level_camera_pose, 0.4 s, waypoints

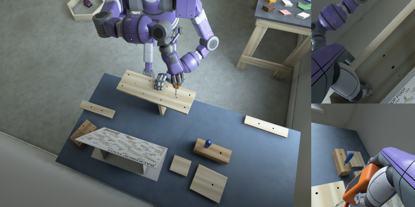R 35 795 492, 2 100 -2, 38 -3 -92, 35, tips 14 26 124, 21 76 125, 4 77 125, -13 73 122. L -67 1021 555, -37 -1 -93, 25 96 -11, 12, tips 17 -32 125, 21 -61 126, 4 -57 125, -12 -54 120. Base. Camera 1194, -7 91 41, 100 8 0
R509699373502600498538497408035t500500500i500500500m500500500r500500500 L483755389463499407525596489012t500500500i500500500m500500500r500500500 B500500500

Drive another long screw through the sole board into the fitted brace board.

R509699374502600498538497408020t506548472i499469489m501482494r501497499 L483755389463498407526596488000t499448466i497532483m501511495r501506497
